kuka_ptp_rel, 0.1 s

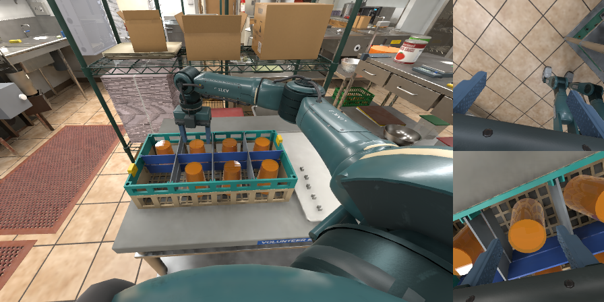R joints 85 34 -84 72 -95 91 76, 569 -224 135, 0 0 -100, -63 -78 0, 74. L joints 107 83 -89 106 -83 107 -155, 375 433 257, 0 0 -100, 0 -100 0, 110. Torso joints 434. Base. Head -33 42. Camera 99 -46 519, 62 -41 -67, -55 -84 0

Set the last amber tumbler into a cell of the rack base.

R: PTP_REL {A1 1.32, A2 1.42, A3 0.65, A4 1.18, A5 0.75, A6 1.71, A7 -0.21}
R: GRIP(78.0)
